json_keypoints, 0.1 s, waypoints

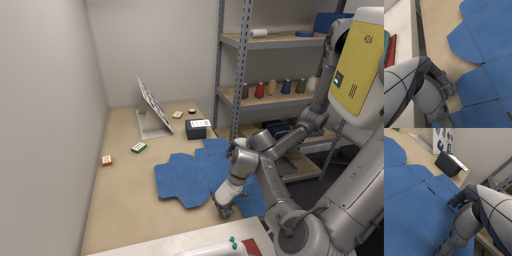R 403 -192 21, 8 -11 -99, 60 -79 14, 104, tips 9 -10 133, 24 111 135, 6 113 135, -11 113 131. L 422 114 19, -26 -22 -94, -71 -62 35, 64, tips 6 32 122, 23 -47 127, 5 -48 126, -12 -48 122. Base. Camera 441 677 700, 18 -84 -51, -98 -21 0
{"right": {"points": [394.3, -178.9, 139.5, 366.7, -143.4, 12.2, 440.3, -241.4, 29.0], "thumb": [8.7, -10.2, 133.0], "index": [24.3, 111.0, 135.3], "middle": [6.4, 112.9, 135.4], "ring": [-11.3, 113.2, 131.3]}, "left": {"points": [453.6, 140.3, 131.5, 392.2, 87.7, 33.4, 451.4, 139.4, 4.4], "thumb": [6.1, 32.5, 122.1], "index": [22.7, -47.0, 127.2], "middle": [5.2, -48.0, 125.6], "ring": [-11.6, -47.6, 121.5]}, "base": [0.0, 0.0, 0.000]}

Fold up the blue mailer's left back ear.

{"right": {"points": [394.6, -178.6, 133.9, 366.3, -143.3, 6.7, 440.6, -240.8, 23.2], "thumb": [8.8, -9.9, 133.1], "index": [24.8, 111.6, 135.5], "ring": [-11.4, 113.0, 131.4]}, "left": {"points": [461.3, 124.4, 127.8, 399.7, 72.3, 29.4, 459.7, 124.1, 0.6], "thumb": [6.4, 32.5, 122.2], "index": [22.2, -46.5, 127.6], "middle": [5.2, -47.9, 125.6], "ring": [-11.6, -47.5, 121.4]}}
